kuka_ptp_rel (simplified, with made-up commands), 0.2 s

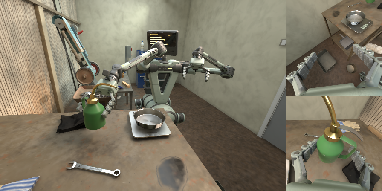R joints 120 -12 124 85 123 28 -80, 760 -521 115, 78 -41 -48, -46 -89 0, 100. L joints 91 43 -58 128 -111 86 54, 530 45 180, 68 -36 -64, -47 -88 0, 116. Torso joints 196. Camera 1224 -418 370, -91 19 -37, 18 98 5

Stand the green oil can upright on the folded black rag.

R: PTP_REL {A1 0.31, A2 2.22, A3 -2.63, A4 3.60, A5 2.86, A6 3.60, A7 -4.02}
R: GRIP(90.7)
